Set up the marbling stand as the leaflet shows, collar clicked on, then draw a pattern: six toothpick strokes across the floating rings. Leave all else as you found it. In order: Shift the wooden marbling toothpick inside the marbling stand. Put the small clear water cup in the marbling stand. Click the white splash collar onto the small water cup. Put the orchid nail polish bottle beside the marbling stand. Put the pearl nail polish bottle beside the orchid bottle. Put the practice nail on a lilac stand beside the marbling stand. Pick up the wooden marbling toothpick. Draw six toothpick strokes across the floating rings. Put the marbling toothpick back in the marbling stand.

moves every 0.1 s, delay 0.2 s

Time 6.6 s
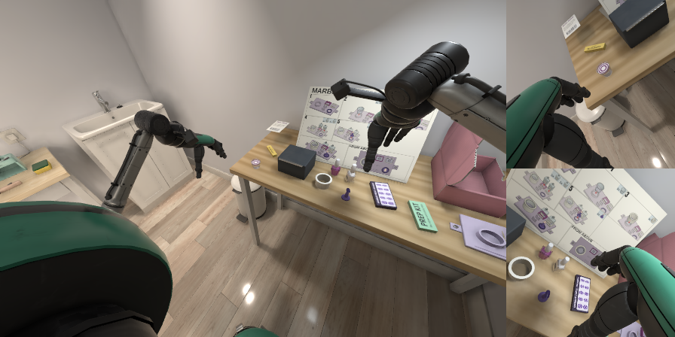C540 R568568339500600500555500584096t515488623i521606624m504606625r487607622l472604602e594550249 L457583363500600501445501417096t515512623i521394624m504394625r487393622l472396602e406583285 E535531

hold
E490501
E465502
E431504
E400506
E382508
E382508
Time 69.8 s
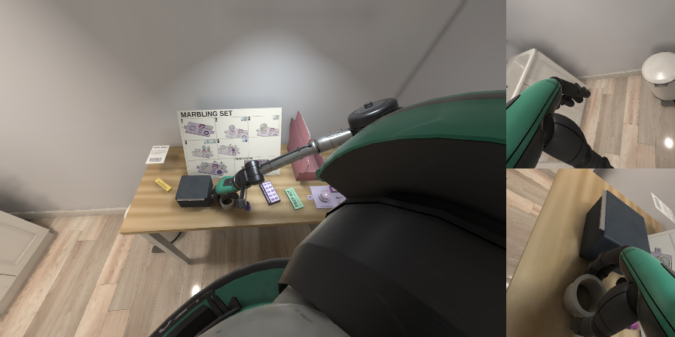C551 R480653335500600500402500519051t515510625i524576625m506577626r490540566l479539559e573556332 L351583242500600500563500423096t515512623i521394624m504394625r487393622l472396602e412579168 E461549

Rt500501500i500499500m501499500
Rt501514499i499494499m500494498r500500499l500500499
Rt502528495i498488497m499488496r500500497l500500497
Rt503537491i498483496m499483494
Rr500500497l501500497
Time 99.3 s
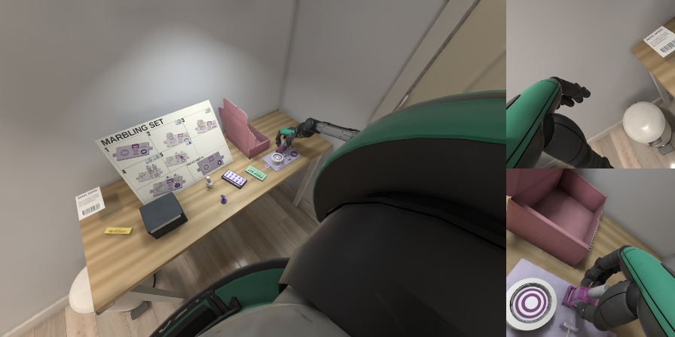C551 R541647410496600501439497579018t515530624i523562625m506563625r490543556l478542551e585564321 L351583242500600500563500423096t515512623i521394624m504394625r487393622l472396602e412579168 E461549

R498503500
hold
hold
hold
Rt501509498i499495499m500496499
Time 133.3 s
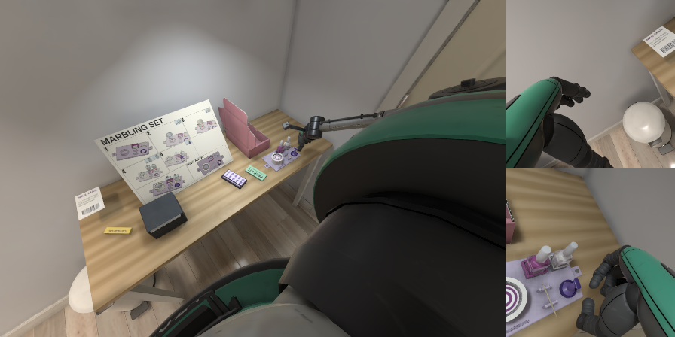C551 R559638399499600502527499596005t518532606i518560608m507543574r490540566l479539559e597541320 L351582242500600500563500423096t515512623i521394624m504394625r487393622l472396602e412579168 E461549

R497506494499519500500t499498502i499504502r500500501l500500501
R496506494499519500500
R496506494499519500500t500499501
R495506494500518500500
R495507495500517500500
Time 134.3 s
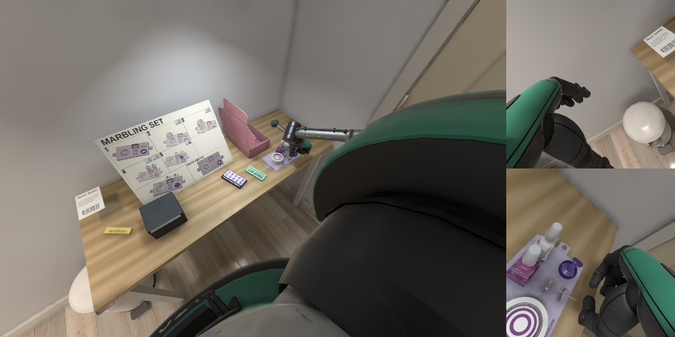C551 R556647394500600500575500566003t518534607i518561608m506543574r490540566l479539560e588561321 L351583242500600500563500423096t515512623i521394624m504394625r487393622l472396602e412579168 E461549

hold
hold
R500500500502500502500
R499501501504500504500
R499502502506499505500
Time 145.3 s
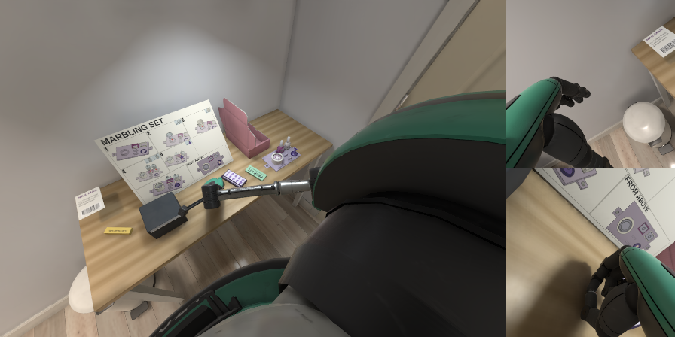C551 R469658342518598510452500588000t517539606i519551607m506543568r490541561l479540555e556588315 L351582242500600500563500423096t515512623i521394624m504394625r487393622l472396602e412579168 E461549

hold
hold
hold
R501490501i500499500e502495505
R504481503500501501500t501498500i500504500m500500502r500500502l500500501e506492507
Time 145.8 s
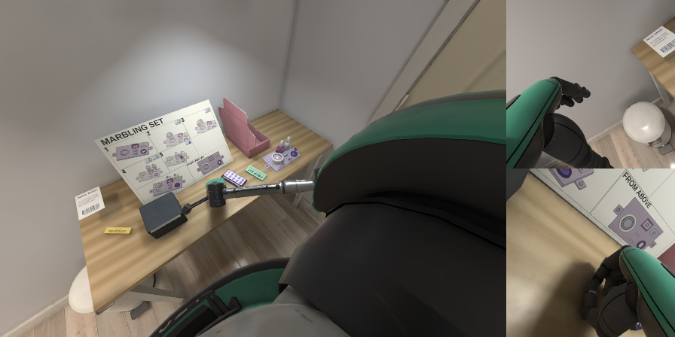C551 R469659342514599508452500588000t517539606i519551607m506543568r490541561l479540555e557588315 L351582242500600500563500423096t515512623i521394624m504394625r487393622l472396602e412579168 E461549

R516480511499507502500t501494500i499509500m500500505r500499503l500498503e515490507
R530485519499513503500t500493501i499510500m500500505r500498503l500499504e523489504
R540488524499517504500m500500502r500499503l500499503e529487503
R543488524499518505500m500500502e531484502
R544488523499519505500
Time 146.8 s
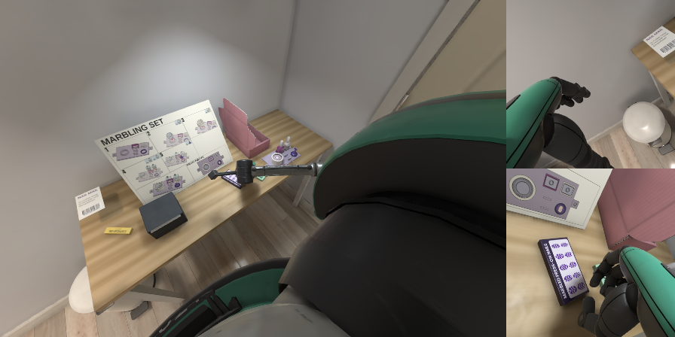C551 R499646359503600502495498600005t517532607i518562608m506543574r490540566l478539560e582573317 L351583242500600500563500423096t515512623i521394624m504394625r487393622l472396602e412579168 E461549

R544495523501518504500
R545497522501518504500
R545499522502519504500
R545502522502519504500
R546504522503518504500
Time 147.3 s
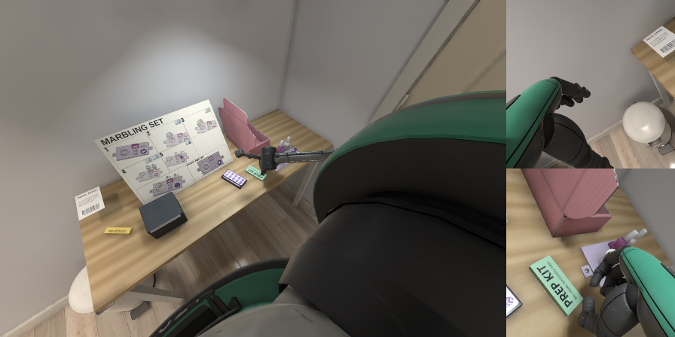C551 R522644371496600504528498596005t517532607i518562608m506543574r490540566l478539560e592561318 L351582242500600500563500423096t515512623i521394624m504394625r487393622l472396602e412579168 E461549

R546505522503518504500
R546506521503518503500
R546507521503518503500
R545507521503518503500
R541507520503516503500
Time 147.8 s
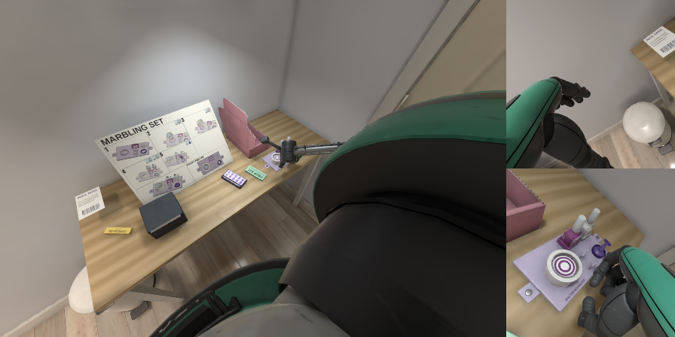C551 R545647383491599510558497582005t517532607i518562608m506543574r490540566l478539560e596554317 L351582242500600500563500423096t515512623i521394624m504394625r487393622l472396602e412579168 E461549

R526513513502510501500
R510518504501504500500
R500514499
R499505500
hold
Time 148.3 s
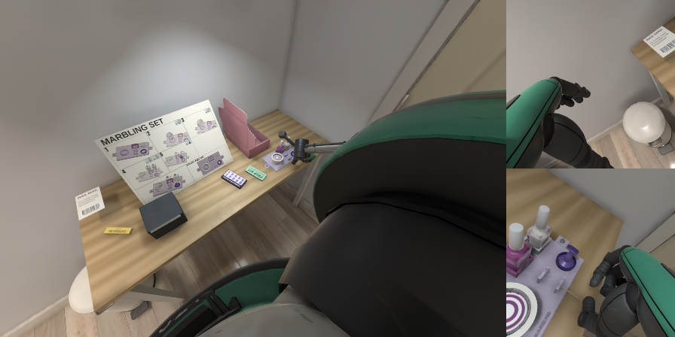C551 R559653390490598515572497569005t517532607i518562608m506543574r490540566l478539560e595558316 L351582242500600500563500423096t515512623i521394624m504394625r487393622l472396602e412579168 E461549

hold
R500504499
R500508498
R500510498
R500509499
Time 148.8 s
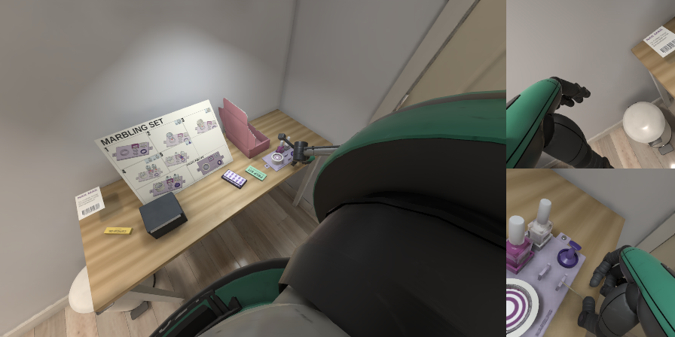C551 R559655390490598516572496569005t517532607i518562608m506543574r490540566l478539560e595559316 L351582242500600500563500423096t515512623i521394624m504394625r487393622l472396602e412579168 E461549

R501508500
R500507500
R500507500e496504501
R500505500
R500503500
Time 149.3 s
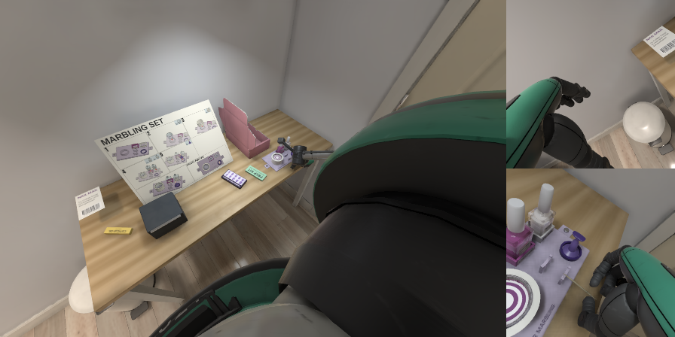C551 R559659389490598516572496569005t517532607i518562608m506543574r490540566l478539560e593563315 L351582242500600500563500423096t515512623i521394624m504394625r487393622l472396602e412579168 E461549

hold
hold
hold
hold
hold
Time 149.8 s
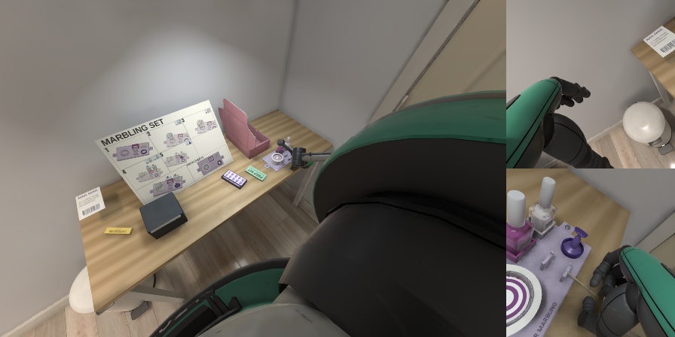C551 R559661389490598516572496569005t517532607i518562608m506543574r490540566l478539560e593563315 L351583242500600500563500423096t515512623i521394624m504394625r487393622l472396602e412579168 E461549

hold
R500501500
hold
hold
Rt500502500i500497500
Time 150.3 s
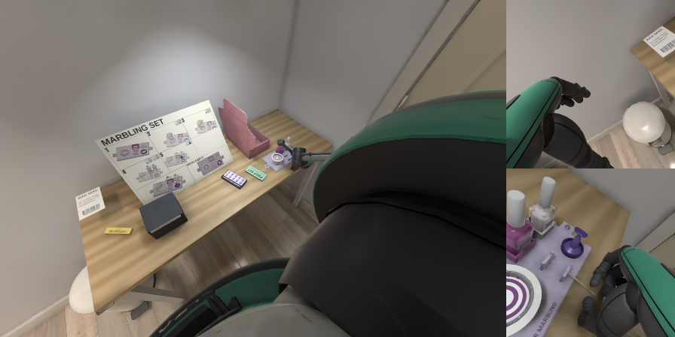C551 R559661389490598516572496569005t517532606i518562608m506543574r490540566l478539560e593563315 L351583242500600500563500423096t515512623i521394624m504394625r487393622l472396602e412579168 E461549

Rt500505500i500495500
hold
Ri500495500
Ri501495500
Ri501495500
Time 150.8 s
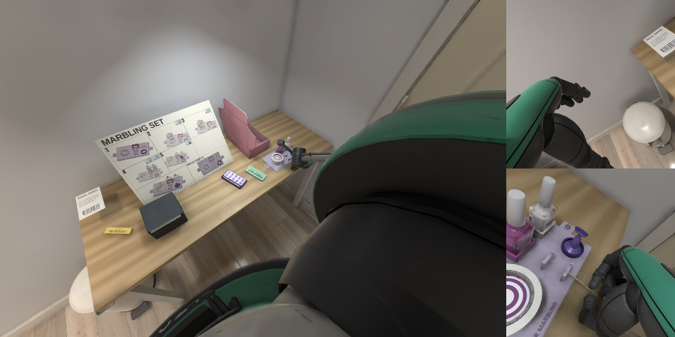C551 R559661389490598516572496569000t517537606i518558608m506543574r490540566l478539560e593563315 L351583242500600500563500423096t515512623i521394624m504394625r487393622l472396602e412579168 E461549

Rt500501500i501496500
Rt500502500i500497500
Rt500499500i500499500
Rt500501499i500498498m500500499r500501499l501500499
Rt501504498i501496497m500500497r500500497l501500497
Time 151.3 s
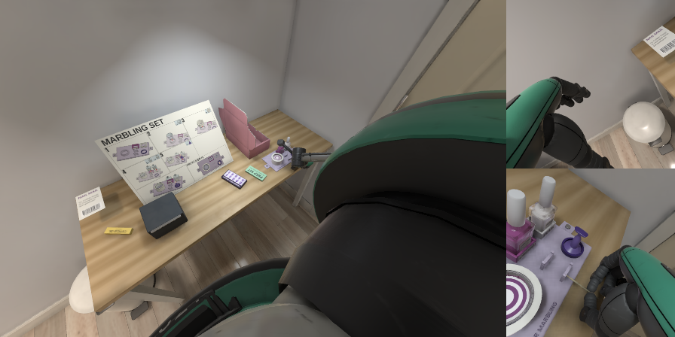C551 R559661389490598516572496569000t518538606i519552608m506543574r490540566l478539560e593563315 L351583242500600500563500423096t515512623i521394624m504394625r487393622l472396602e412579168 E461549

R500501500
Rm500500497r500500497l501500497
Ri500496498m500500497r500500497l501500497
Rm500500497r500500497
Rm500500497r500500497l500500498
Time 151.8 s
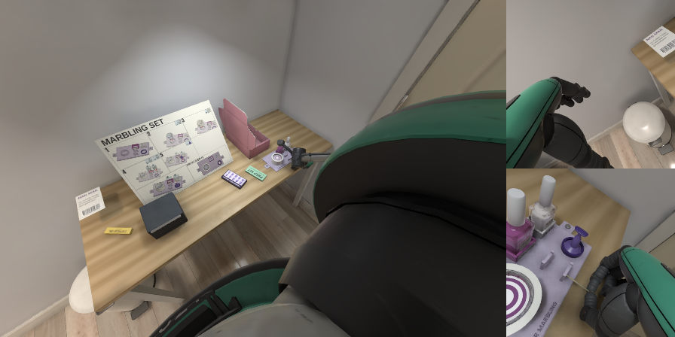C551 R559661389490598516572496569000t518539605i520551607m507543571r491540562l479539556e593564315 L351583242500600500563500423096t515512623i521394624m504394625r487393622l472396602e412579168 E461549

hold
Rm500500497r499501498l500501498
hold
Rm500500497r500501498
Rm500501498r500501499l500501499
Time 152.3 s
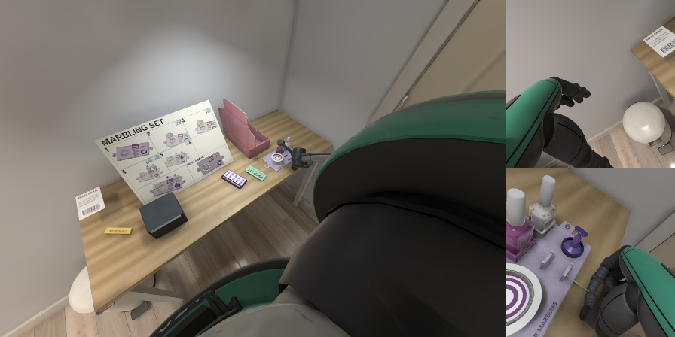C551 R559661389490598516572496569000t518539605i519551607m507543566r490540558l479540553e593564315 L351583242500600500563500423096t515512623i521394624m504394625r487393622l472396602e412579168 E461549

R500500500
R501499500
R501497499m500501499r500501499l500501499
R501495499t500503499i501497499
R501493499t499502499i500499499m500500501r499501500l500500501
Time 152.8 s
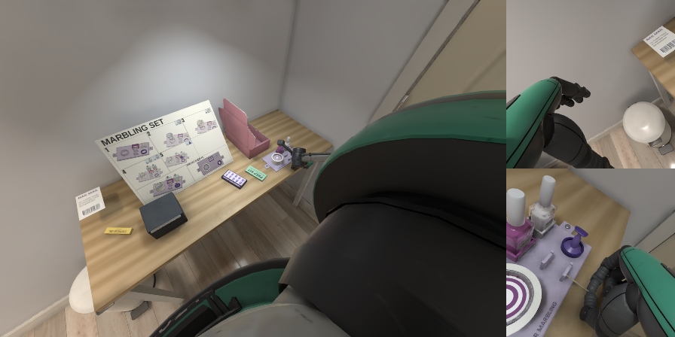C551 R559661389490598516572496569000t518539606i519551607m507544564r490541557l479541552e593563315 L351583242500600500563500423096t515512623i521394624m504394625r487393622l472396602e412579168 E461549

R500491499m500499503r499500502
R500489500t500501499r500500503l501499503
R500487500m500500503
R499487501
R499492500
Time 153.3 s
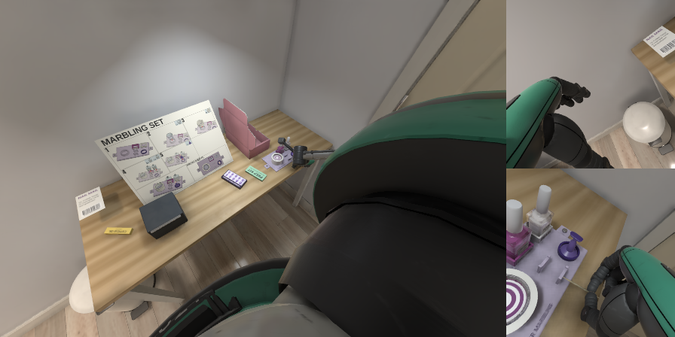C551 R559657389490598516572496569000t517538606i519552607m507544566r490542559l479541553e595559316 L351583242500600500563500423096t515512623i521394624m504394625r487393622l472396602e412579168 E461549

hold
hold
hold
hold
hold
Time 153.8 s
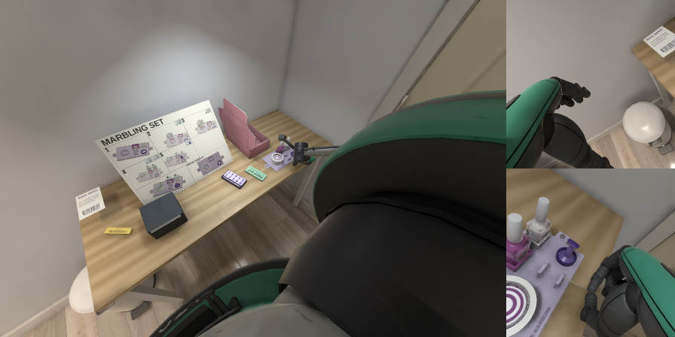C551 R559654389490598516572496569000t517538605i519552607m507544567r490542559l479540554e595557316 L351583242500600500563500423096t515512623i521394624m504394625r487393622l472396602e412579168 E461549

Re501507495
Re502514490
Re502518486
R500500500e501521484
Re500523482
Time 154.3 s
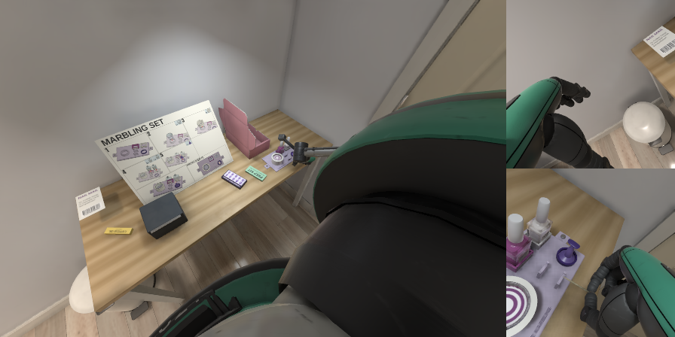C551 R559654389490598515572496569000t517538605i519552607m507544567r490542559l479540554e596562313 L351583242500600500563500423096t515512623i521394624m504394625r487393622l472396602e412579168 E461549

Re498526480
Re496527479
Re493528478
R500501499e493523482
hold
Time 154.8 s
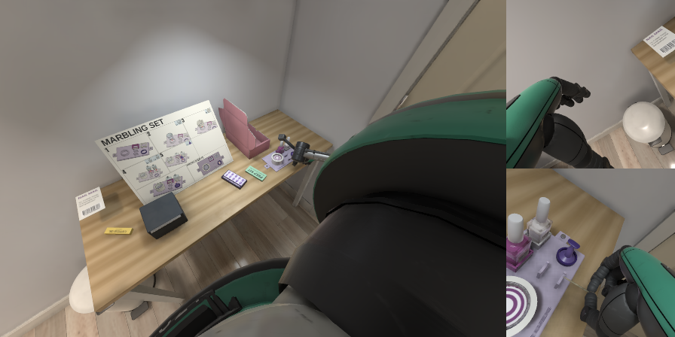C551 R559654389490598515572496569000t517538605i519552607m507544567r490542559l479540554e595574302 L351583242500600500563500423096t515512623i521394624m504394625r487393622l472396602e412579168 E461549

hold
hold
R500495501500498499500
R499491501499494498500
R499491501497489496500
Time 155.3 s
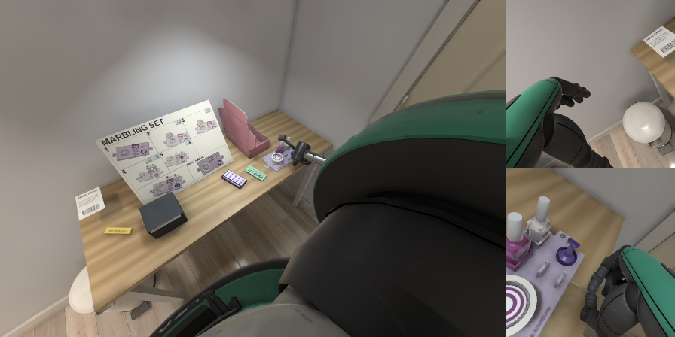C551 R559654389490598516572496569000t517538605i519552607m507544567r490542559l479540554e594577300 L351583242500600500563500423096t515512623i521394624m504394625r487393622l472396602e412579168 E461549

R498493502496485494500
R498494502495483494500
R498495502495482494500
R498495502495482494500
R498495502496482493500
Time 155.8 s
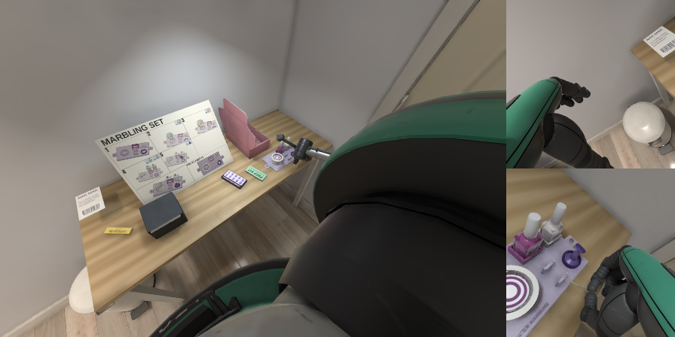C551 R559650389496600508554495584000t517538605i519552607m507544567r490542559l479540554e598570303 L351583242500600500563500423096t515512623i521394624m504394625r487393622l472396602e412579168 E461549

R498495502497482493500
R498495502497482493500
R497495502498482493500e503482510
R497495501498482493500
R497495501498482492500
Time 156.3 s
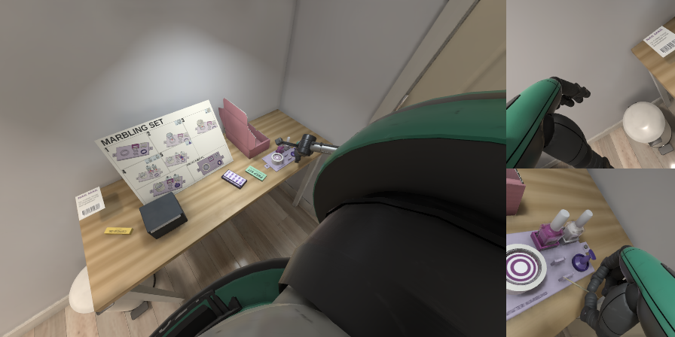C551 R558648390507600502523496597000t517538605i519552607m507544567r490542559l479540554e600562308 L351583242500600500563500423096t515512623i521394624m504394625r487393622l472396602e412579168 E461549

R497496501499482492500
R497496501500482492500
R498496501500483492500
R497496501501483493500
R497496501501482493500
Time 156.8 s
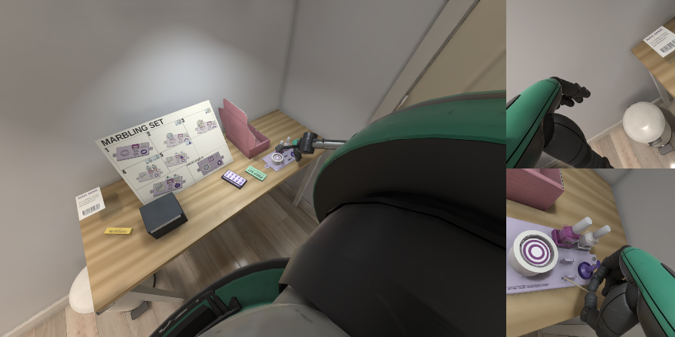C551 R557646391521598505490497599000t517538605i519552607m507544567r490542559l479540554e600554312 L351583242500600500563500423096t515512623i521394624m504394625r487393622l472396602e412579168 E461549

R497496501502482493500
R497497500502482492500
R497497500503482493500
R497497500503482493500
R497497500503482493500
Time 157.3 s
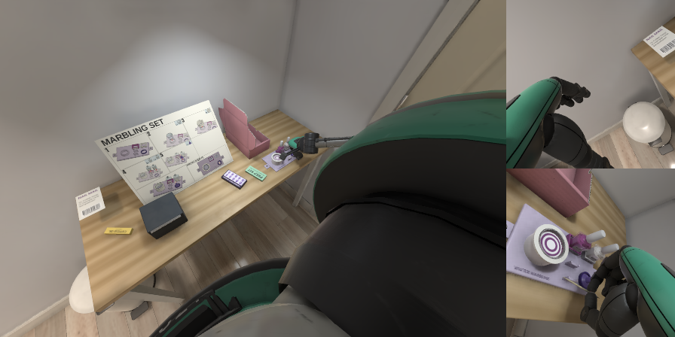C551 R556644392531594516459497591000t517538605i519552607m507544567r490542559l479540554e601547314 L351583242500600500563500423096t515512623i521394624m504394625r487393622l472396602e412579168 E461549

R497497500504482493500
R497497500504483494500
R497497500505483494500e494482510
R497498500505482494500
R497498500505482495500
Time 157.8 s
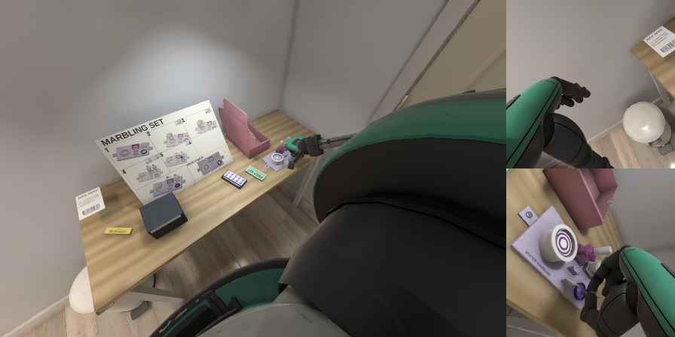C551 R555642392534588533432498574000t517538605i519552607m507544567r490542559l479540554e599539318 L351583242500600500563500423096t515512623i521394624m504394625r487393622l472396602e412579168 E461549

R498498500506482495500
R499498501507482495500
R499499500507482496500
R498498500506482496500
R498498501507482497500
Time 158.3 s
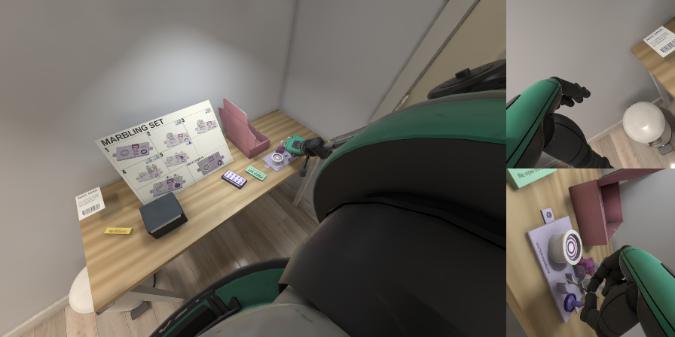C551 R553641393528580553412499548000t517538605i519552607m507544567r490542559l479540554e597534321 L351583242500600500563500423096t515512623i521394624m504394625r487393622l472396602e412579168 E461549

R499498502508482497500
R499500500508482498500t501503499i500498500r500500501
R498500500507482498500
R498499501507482498500i500497499m500500499r500500499l500500499
R497498502508482499500t501503499i501496498m500500498
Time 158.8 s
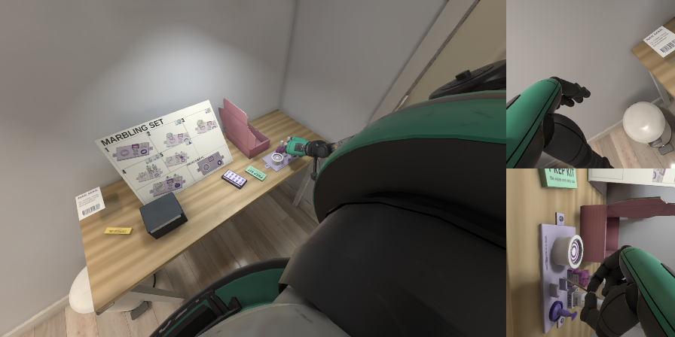C551 R552640394512572569402499517000t517539605i519552608m507544567r490542560l479540554e598535320 L351583242500600500563500423096t515512623i521394624m504394625r487393622l472396602e412579168 E461549

R491497506507484500500m500500497r500501498l500501498
R483496511505487500500m500500499
R473496518t500503499i501496498
R465497523
R466501520
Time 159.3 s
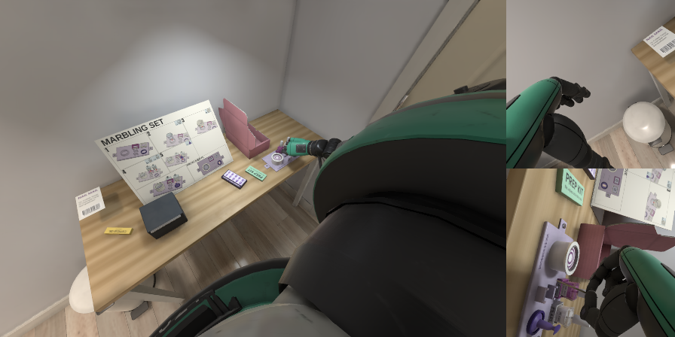C551 R546639398493563577400500490000t518540605i520551608m507544565r490542558l478541552e599545316 L351583242500600500563500423096t515512623i521394624m504394625r487393622l472396602e412579168 E461549

R474506512l500500501
R486508503
R494503500
hold
hold
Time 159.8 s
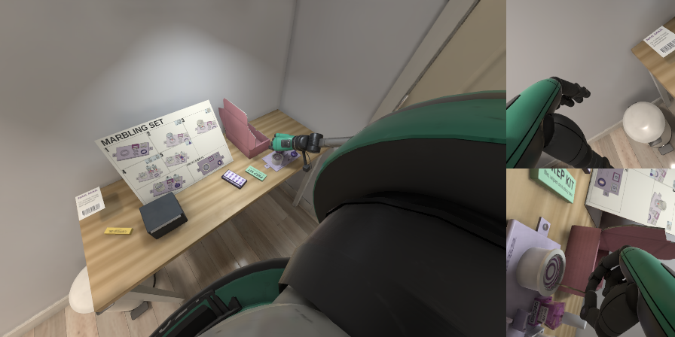C551 R533641404492563577401500490000t518540605i520550608m507544565r490543558l478541553e595554318 L351583242500600500563500423096t515512623i521394624m504394625r487393622l472396602e412579168 E461549

R495499493505499502500e503506494
R491499487510499505500e507514485
R491499484512500506500
R493499486512500506500
R496503491509500504500
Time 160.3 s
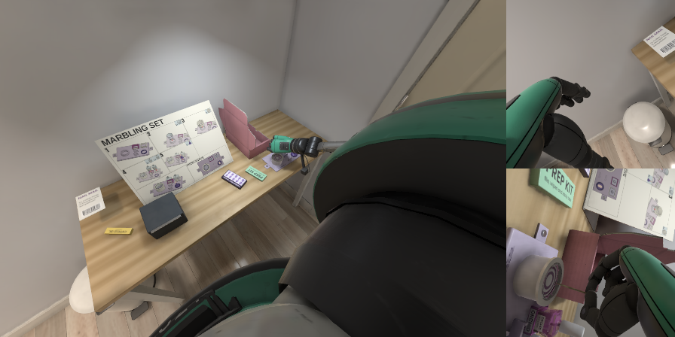C551 R530640401489556582401496489000t518540605i520550608m507544565r490543558l478541553e597559313 L351583242500600500563500423096t515512623i521394624m504394625r487393622l472396602e412579168 E461549

R499509497
R501507502t500501499i499498498m500500501r499499501l501499500
R503503504m500500502l501499501
R507500506r500499502
R509500508t501502500
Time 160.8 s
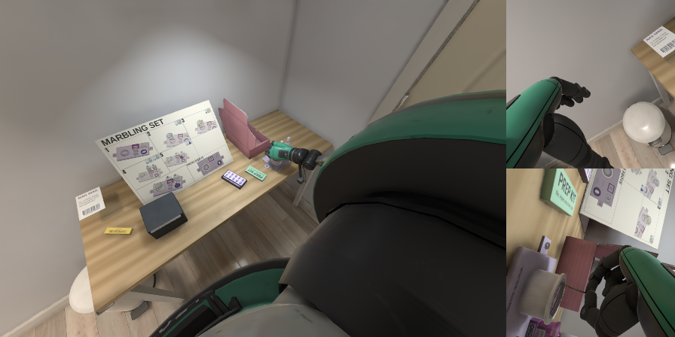C551 R529642399487547587401493489000t518540605i519550608m507544566r490542559l479541553e597565309 L351583242500600500563500423096t515512623i521394624m504394625r487393622l472396602e412579168 E461549

R510500509
R510499509
R508499507
R505499504
R503494502
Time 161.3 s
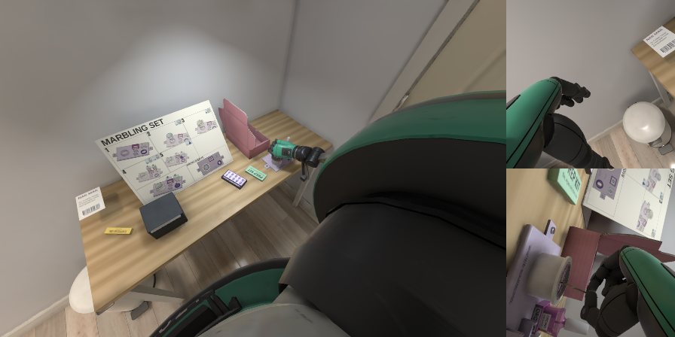C551 R533642403487547587401493489000t518540605i519551608m507544567r490541560l479540554e596562312 L351583242500600500563500423096t515512623i521394624m504394625r487393622l472396602e412579168 E461549

R500490500
R496492500
R493498501
R495505501
R498510500
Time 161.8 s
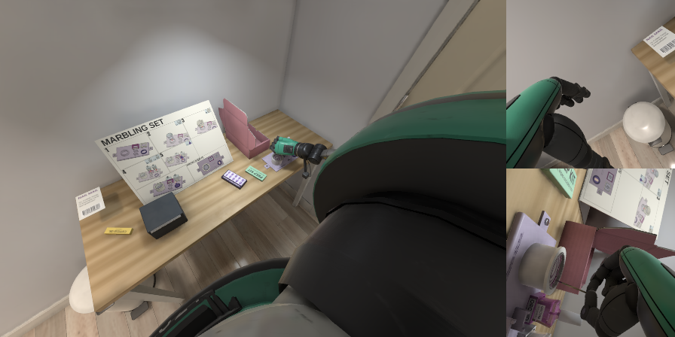C551 R533639404487547587401493489000t518540605i519551608m507544567r490541560l479540554e597561313 L351583242500600500563500423096t515512623i521394624m504394625r487393622l472396602e412579168 E461549

R499507498
R499502496
R498500492
R496501489
R495500487
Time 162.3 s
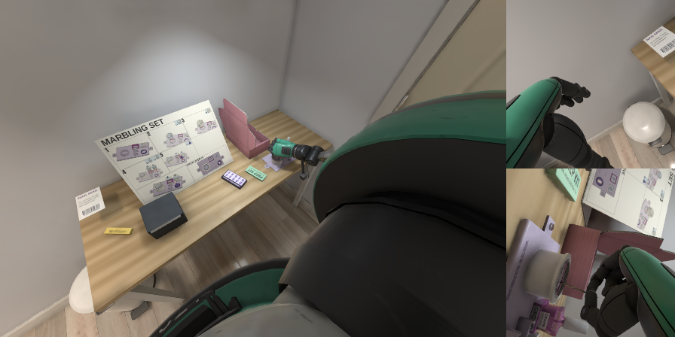C551 R532642403487547587401493489000t518540605i519551608m507544567r490541560l479540554e596563312 L351583242500600500563500423096t515512623i521394624m504394625r487393622l472396602e412579168 E461549

R496500488
R497500491
R498499495
R500494498e504499496
R501490499
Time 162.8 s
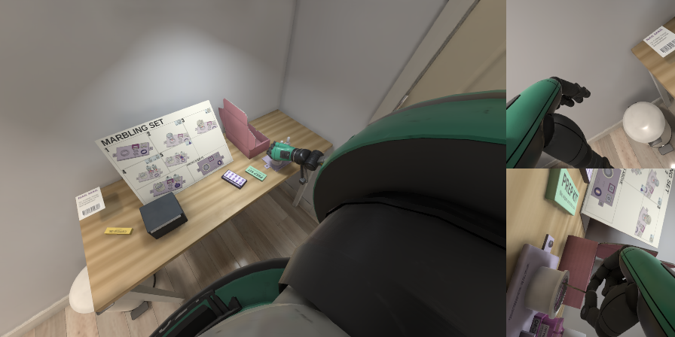C551 R530642397487547587401493489000t518540605i519551608m507544567r490541560l479540554e598563309 L351583242500600500563500423096t515512623i521394624m504394625r487393622l472396602e412579168 E461549

R504492500
R506497500
R506505500
R503510500
R500507502
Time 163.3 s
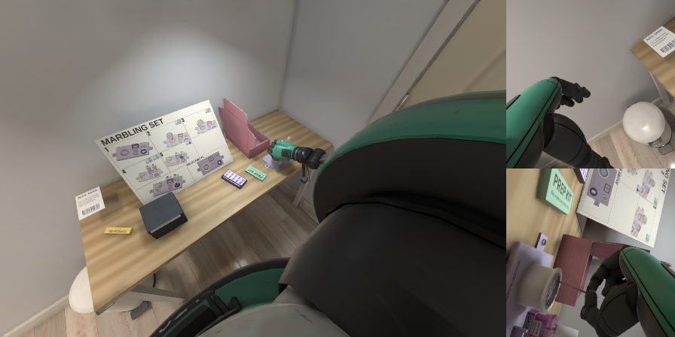C551 R532639397487547587401493489000t518540605i519551608m507544567r490541560l479540554e600561308 L351583242500600500563500423096t515512623i521394624m504394625r487393622l472396602e412579168 E461549

R499503504
R499500507
R498499511
R498499512
R498499512
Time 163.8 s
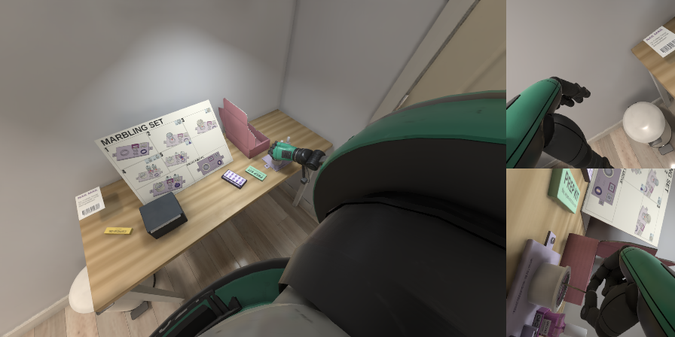C551 R532642399487547587401493489000t518540605i519551608m507544567r490541560l479540554e597563310 L351583242500600500563500423096t515512623i521394624m504394625r487393622l472396602e412579168 E461549

R498499508
R499499505
R500495502
R500490500
hold
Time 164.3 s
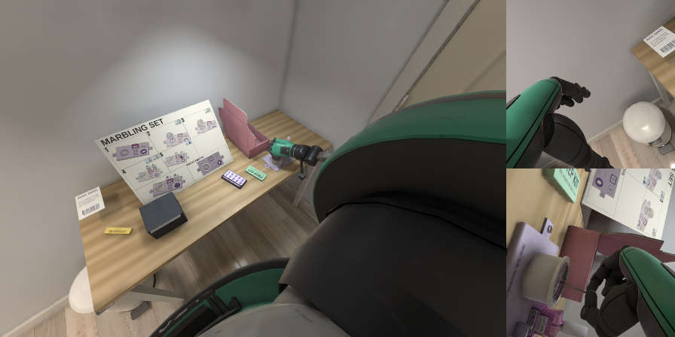C551 R531641404487547587401493489000t518540605i519551608m507544567r490541560l479540554e596563312 L351583242500600500563500423096t515512623i521394624m504394625r487393622l472396602e412579168 E461549

R500496500
hold
hold
R500500499
R500501498
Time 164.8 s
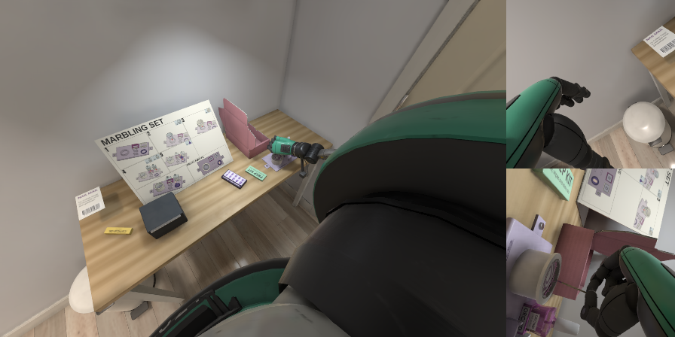C551 R531639404487547587401493489000t518540605i519551608m507544567r490541560l479540554e596561312 L351583242500600500563500423096t515512623i521394624m504394625r487393622l472396602e412579168 E461549

R500506498
R500509499
R501507498
R502503497
R504501493
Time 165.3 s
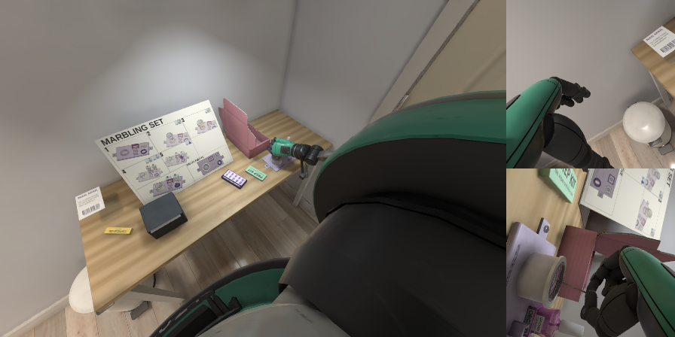C551 R531641403487547587401493489000t518540605i519551608m507544567r490541560l479540554e596563312 L351583242500600500563500423096t515512623i521394624m504394625r487393622l472396602e412579168 E461549

R506499491
R507500490
R506499491
R505500493
R503499496
